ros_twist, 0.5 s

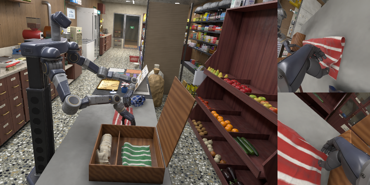R 583 -180 44, -5 0 -100, 100 0 -5, 30, tips 15 24 124, 21 69 125, 4 70 125, -12 70 122, -28 71 109. L 571 215 39, 24 -20 -95, 65 76 0, 31, tips 15 -24 124, 21 -69 126, 4 -69 125, -12 -70 122, -28 -72 109. Base. Camera 584 -1406 745, 4 94 -33, 100 -2 8

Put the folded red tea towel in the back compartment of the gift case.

right_twist: {linear: {x: -0.002, y: 0.015, z: 0.081}, angular: {x: 0.00, y: 0.00, z: 0.15}}
right_gripper: {position: 0.031}
right_thumb: {thumb_x: 0.000, thumb_y: 0.000, thumb_z: 0.000}
right_index: {index_x: 0.000, index_y: 0.000, index_z: 0.000}
right_middle: {middle_x: 0.000, middle_y: 0.000, middle_z: 0.000}
right_ring: {ring_x: 0.000, ring_y: 0.000, ring_z: 0.000}
right_little: {little_x: 0.000, little_y: 0.000, little_z: 0.000}
left_twist: {linear: {x: 0.004, y: 0.005, z: 0.051}, angular: {x: 0.00, y: 0.00, z: 0.04}}
left_gripper: {position: 0.031}
left_thumb: {thumb_x: 0.000, thumb_y: 0.000, thumb_z: 0.000}
left_index: {index_x: 0.000, index_y: 0.000, index_z: 0.000}
left_middle: {middle_x: 0.000, middle_y: 0.000, middle_z: 0.000}
left_ring: {ring_x: 0.000, ring_y: 0.000, ring_z: 0.000}
left_little: {little_x: 0.000, little_y: 0.000, little_z: 0.000}
cmd_vel: {linear: {x: 0.000, y: 0.000}, angular: {z: 0.000}}
